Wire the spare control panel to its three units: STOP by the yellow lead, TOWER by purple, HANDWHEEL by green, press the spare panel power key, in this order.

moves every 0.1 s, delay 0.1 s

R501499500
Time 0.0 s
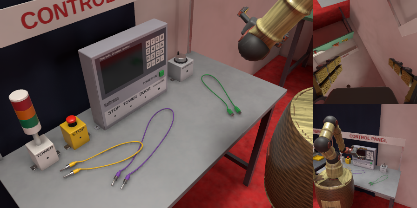C539 R591598483538513591419457540132e619504392

B503504500
B509513500
B518525499
B526535499
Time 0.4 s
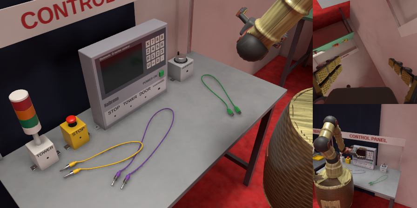C539 R589598481538514591419457540132e616504390

R494498495 B530542499
B532545499
B531544499
B527538499
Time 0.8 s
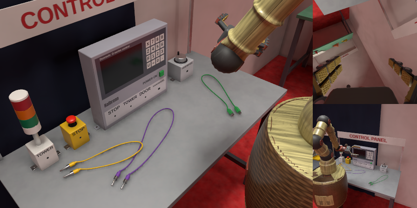C539 R569598467538513591419458540132e599504378

B521529499
B512517500
hold
hold
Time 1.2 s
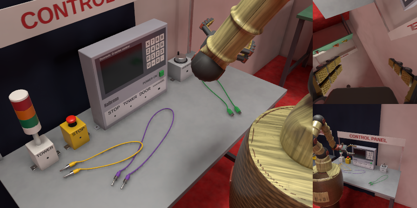C539 R558598459539513591419458541132e587504369

hold
hold
hold
hold
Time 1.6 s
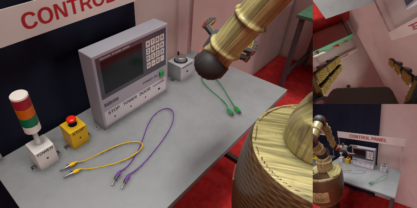C539 R560598460539514591419457541132e587504369

hold
hold
hold
hold
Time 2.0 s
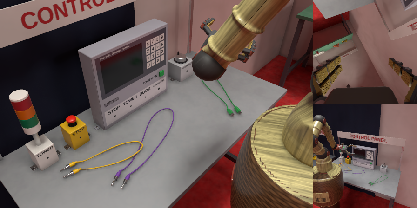C539 R559598460539513591419457541132e587504369

R490505498497500501460
R478511494494500503460
R466516491491499504460
R459520489489499505500
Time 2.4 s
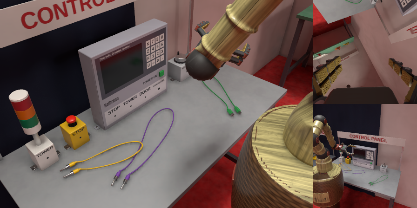C539 R553601458538520590420458543132e584504370

R456523488488499506500
R455525488487499507460
R455525488487498507460
R455525488487498507460
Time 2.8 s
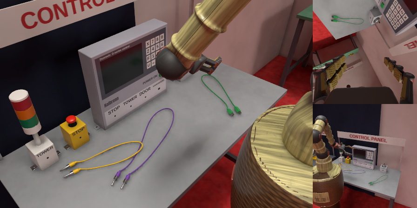C539 R532612453536538585424459550108e573506372

R456525488486498507460
R456526488486498507460
R456526489487499507460
R456527489487499507460
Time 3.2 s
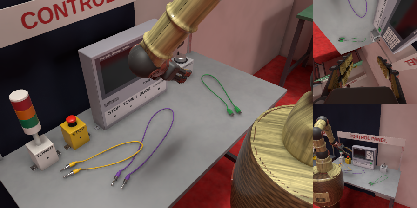C539 R512624448530557577427462557071e562508374

R455527488487498507462
R456527488487498507500
R457527489487498507500
R458528489486498507500
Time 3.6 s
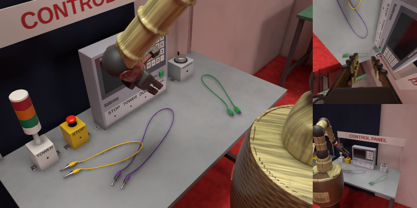C539 R492637443523572565430466563035e549513377

R458529489486499508500
R458529489487499508500
R458529489487498507500
R458529489487498507500
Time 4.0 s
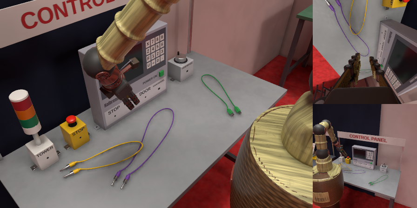C539 R472650438515585550432472568028e537519381

R459530490487499508500
R459531490487499508500
R459530490487499508500
R460531490487499508500
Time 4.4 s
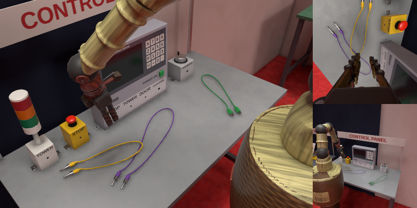C539 R453664433506594534434479572028e526528386

R460531490487499507500
R461532490487499507500
R461532490487499508500
R461532490488499508500
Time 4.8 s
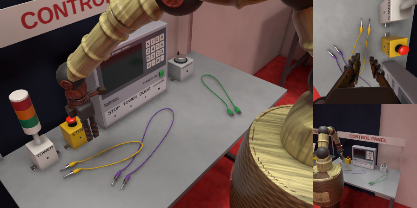C539 R434679429497599515435486575028e514541391

R462530491488499508500
R465529491488499508500
R473523493490499506500
R482515496493499505500
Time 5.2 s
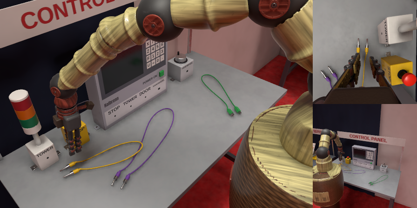C539 R417693424488599498435493576028e506557396

R491505499
hold
hold
hold
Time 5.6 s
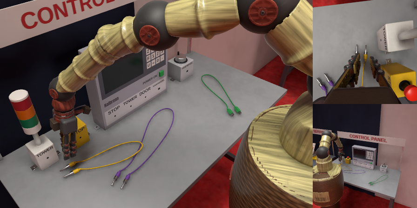C539 R413696423484599494435494576028e504564398

hold
hold
R502498501
hold
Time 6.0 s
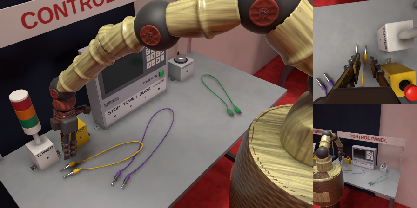C539 R414696424484599494435494576028e504564398

R502497501
hold
R502498501
hold
R502503501500502500500
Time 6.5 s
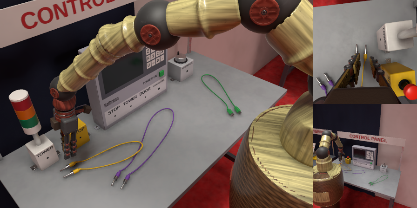C539 R414696424484599494435494576028e504564398

R502513503501504499500
R502522504502505497500
R501528505503507497500
R502528505503506498500
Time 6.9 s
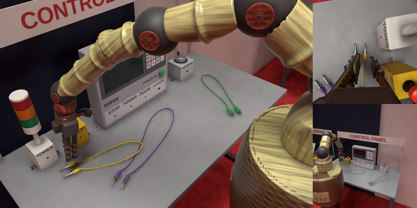C539 R414701425486599496439495579028e502569398

R502523503502504499500
R502516501
R502514500
R502511500
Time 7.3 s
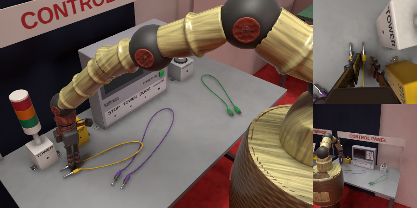C539 R414712426489599499444494583028e500578398

hold
R502502500500500500472
hold
hold
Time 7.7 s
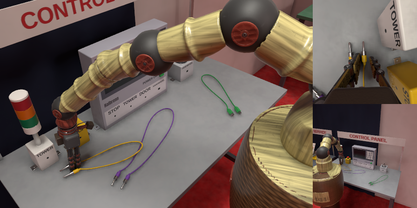C539 R414715426489599500444494583028e499581398

hold
hold
hold
hold
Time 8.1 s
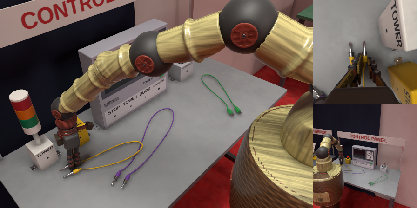C539 R414715426490599499444495583014e499581398

hold
hold
hold
hold
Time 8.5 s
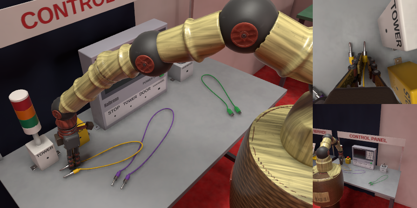C539 R414715426489599499444494583013e499581398

R504489500e507505498
R507478499
R512468502502505499500
R520466506505510496500
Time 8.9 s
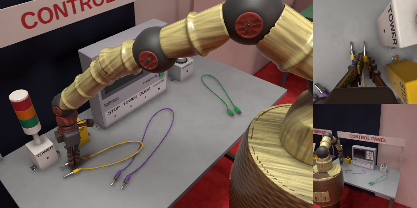C539 R415710426489599500445493583013e502578397

R525469513508514495500
R529473519510518493500
R531477523512521493500
R530478524513521494500
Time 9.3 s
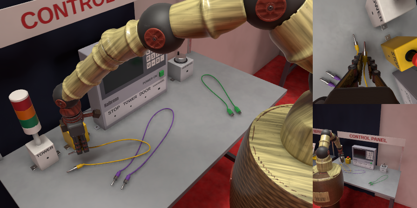C539 R427698432497599514465486592013e506564395

R531481523514520495500
R531484523514520496500
R531489523515520498500
R532495524516520499500
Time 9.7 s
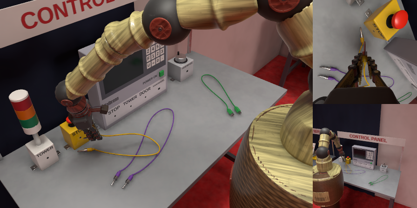C539 R439691441510594532492469595013e509558393

R532501523516519499500
R531505523517519500500
R531511523518518501500
R532516523518517502500
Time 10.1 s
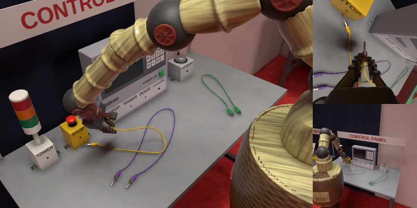C539 R451692450520586547515450585013e511561392

R533519523519516503500
R531519523519515504500
R522519525517513504500
R511518526513510503500
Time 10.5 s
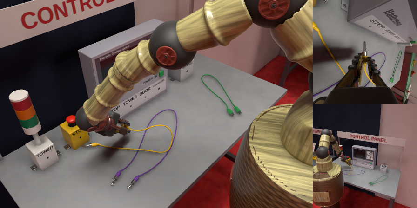C539 R465701460532571563538429560013e512573393

R499514523508506502500
R492509517
R494503509e497520503
hold
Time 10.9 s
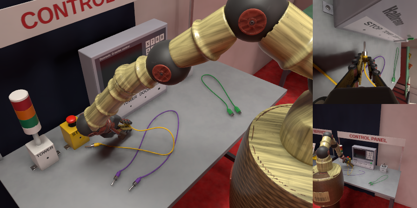C539 R464707469536565567543425550013e509586396

R503498500
hold
hold
hold
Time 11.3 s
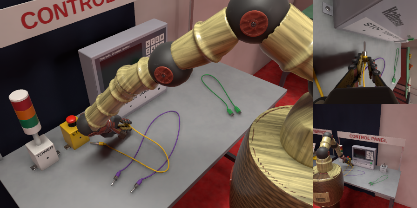C539 R464707469535565567543425550013e510588396

R500499500
hold
hold
hold
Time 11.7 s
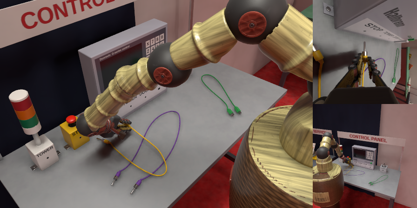C539 R464707469535565567543425550013e510588396

hold
hold
hold
hold
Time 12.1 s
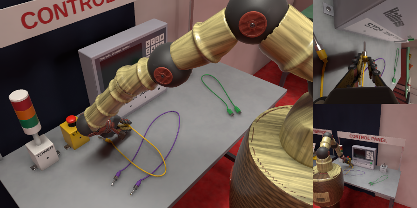C539 R464707469535565567543425550013e510588396

hold
hold
hold
hold
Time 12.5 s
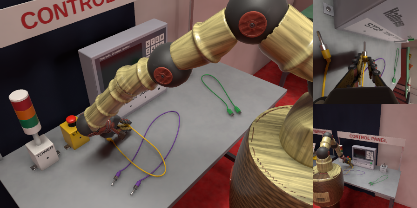C539 R464707469535565567543425550013e510588396

hold
hold
hold
R500498501
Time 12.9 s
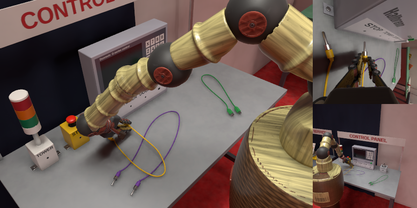C539 R464707469535565567543425550013e510588396

R496498505
R492498509
R490498510
R492498509
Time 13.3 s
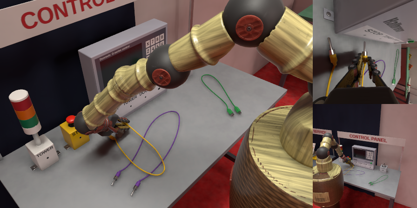C539 R462707471535565567543425550013e509590397

R494498507501500501500
R495498506
R495498505
R496497505500500500500
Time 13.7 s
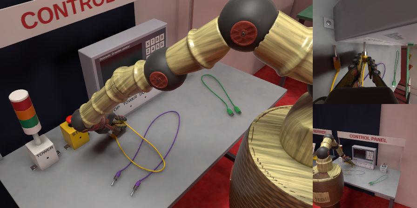C539 R458707475536565567544425549013e508593398

R497498504
hold
hold
hold
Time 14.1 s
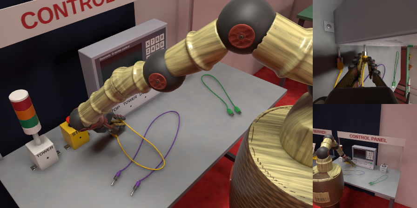C539 R456707476536565567544425549013e507594399

hold
hold
hold
R501498501
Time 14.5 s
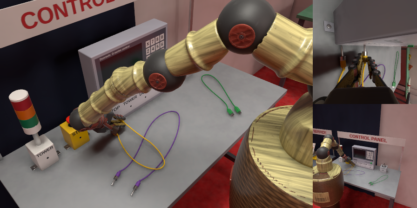C539 R456707476536565567544425549013e507594399

R498498504
R494498507
R490498510
R488497512
